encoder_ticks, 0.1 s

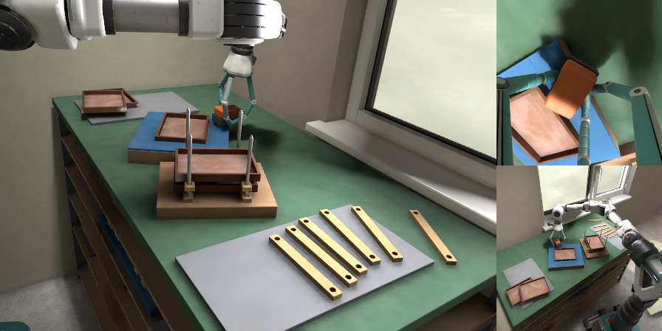R joints 42 94 -48 76 -79 79 -43, 423 -638 859, 6 10 -99, -90 -42 -9, 36, tips 0 -42 199, 5 15 194, -4 15 194. Torso joints 299. Base. Camera -731 -480 1290, 88 -17 -44, -15 -98 8
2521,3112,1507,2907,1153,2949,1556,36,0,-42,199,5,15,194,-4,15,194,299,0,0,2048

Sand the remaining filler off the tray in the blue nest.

2535,3073,1538,2893,1114,2984,1575,21,0,-8,190,-9,-5,186,9,-5,185,299,0,0,2048
